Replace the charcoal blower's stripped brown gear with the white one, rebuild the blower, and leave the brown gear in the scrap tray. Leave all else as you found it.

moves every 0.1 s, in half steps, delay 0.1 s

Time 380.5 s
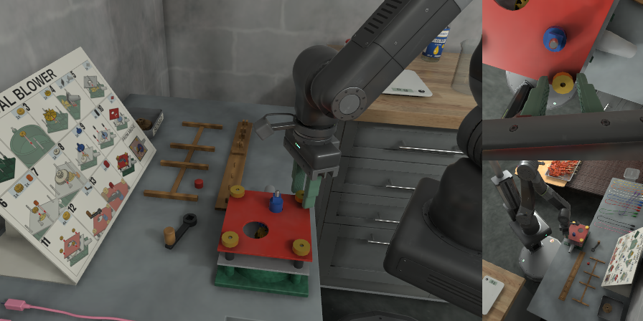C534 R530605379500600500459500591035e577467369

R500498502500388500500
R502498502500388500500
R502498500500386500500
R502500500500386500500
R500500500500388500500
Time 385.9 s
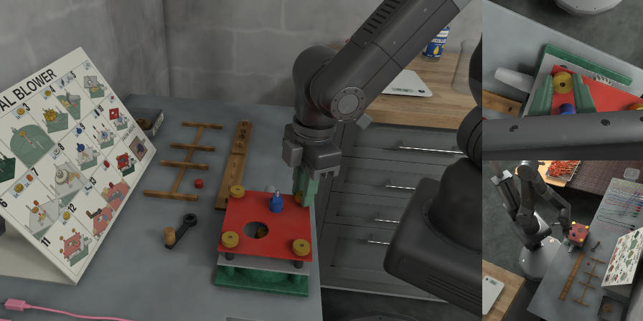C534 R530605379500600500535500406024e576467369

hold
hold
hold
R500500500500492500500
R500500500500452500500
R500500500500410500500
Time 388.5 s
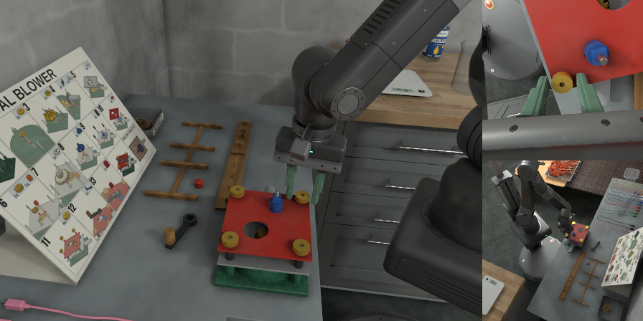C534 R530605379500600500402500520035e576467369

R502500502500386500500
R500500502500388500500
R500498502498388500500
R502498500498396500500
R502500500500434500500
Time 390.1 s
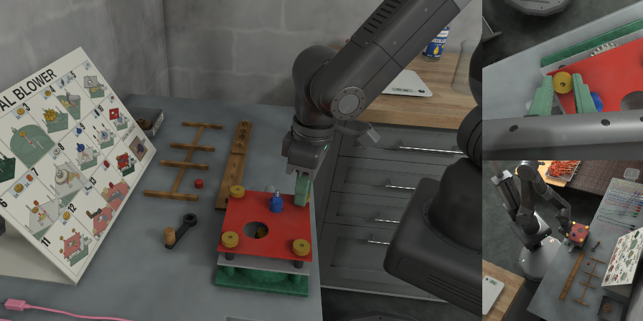C534 R530605379500600500459500409024e576467369

R500500500500546500500
R500500500500590500500
R500500500500610500500
R500500500500612500500
R500500500500612500500
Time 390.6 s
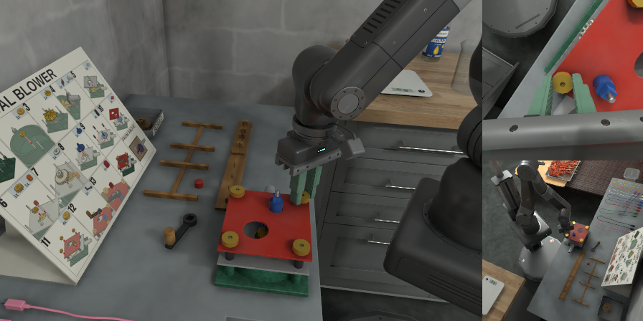C534 R530605379500600500412500453024e576467369

R500500500500612500500
R500500500500612500500
R500500500500612500500
R500500500500614500500
R500500500500614500500
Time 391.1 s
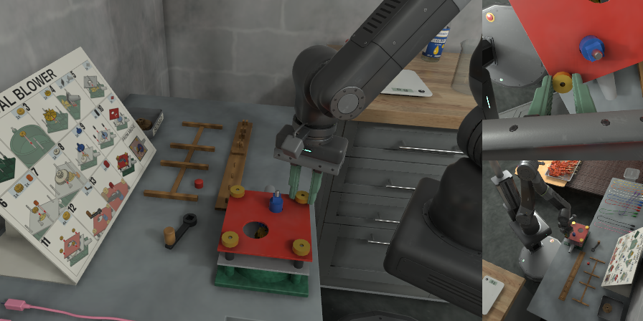C534 R530605379500600500415500553024e576467369

R500500500500612500500
R500500500500612500500
R500500500500612500500
R500500500500612500500
R500500500500614500500
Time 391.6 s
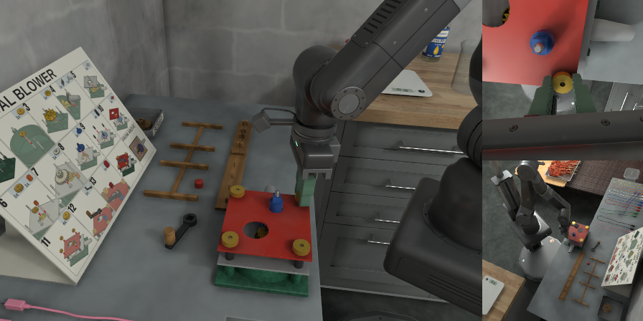C534 R530605379500600500505500600024e576467369

R500500500500614500500
R500500500500612500500
R500500500500612500500
R500500500500614500500
R500500500500614500500
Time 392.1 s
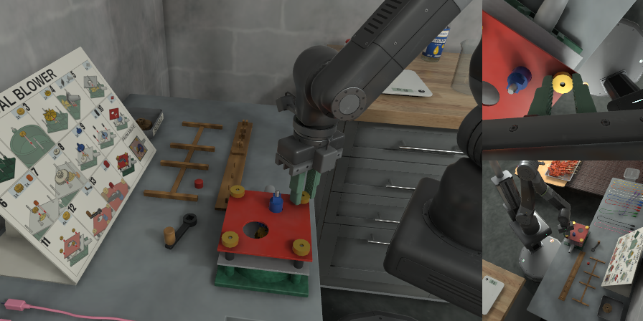C534 R530605379499600500589500545024e576467369

R500500500500612500500
R500500500500612500500
R500500500500612500500
R500500500500614500500
R500500500500614500500
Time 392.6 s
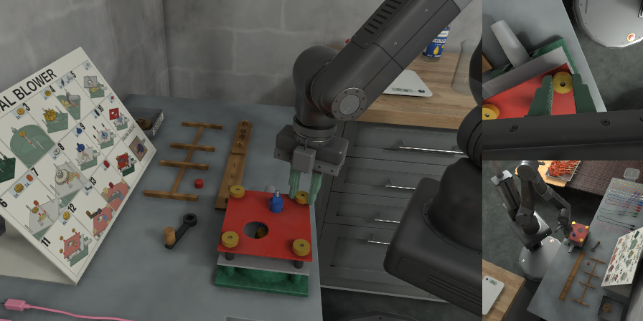C534 R530605379500600500583500444024e576467369

R500500500500606500500
R500500500500566500500
hold
hold
R500500500500500500500
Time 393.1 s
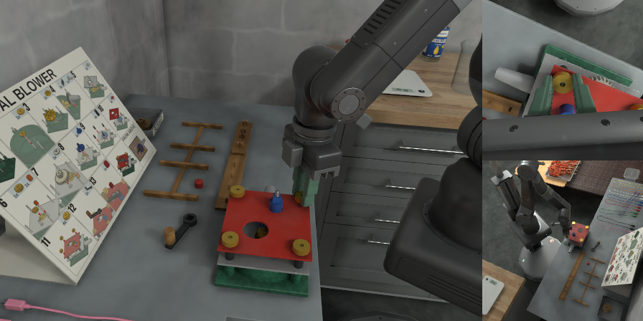C534 R530605379500600500535500406024e576467369

hold
R500500500500500500511
hold
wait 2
R502500502500498500500
hold
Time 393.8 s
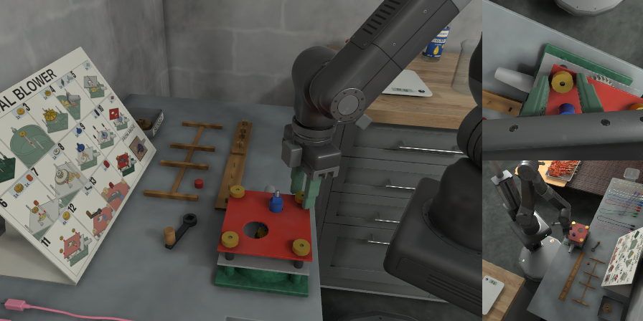C534 R530605379500600500535500406035e576467369

R502500502500492500500
R500500500500452500500
R500498500500410500500
R502498500500392500500
R502500500500388500500
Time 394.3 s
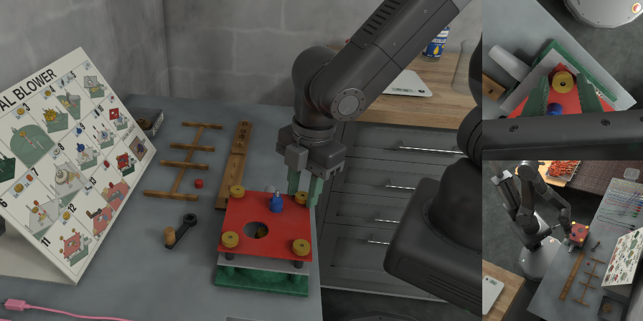C534 R530605379500600500573500431035e576467369

R502500502500388500500
R502500502500388500500
R500498502500388500500
R500498500500386498500
R502500500500386498500
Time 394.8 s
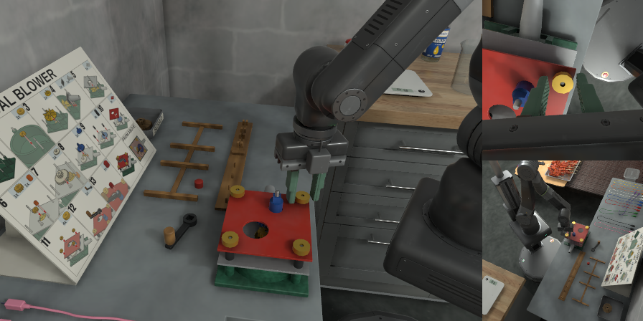C534 R530605379500600500596500529035e576467369

R502500500500388500500
R500500502500388500500
R500500502500388500500
R502500502500388500500
R502498500500386500500
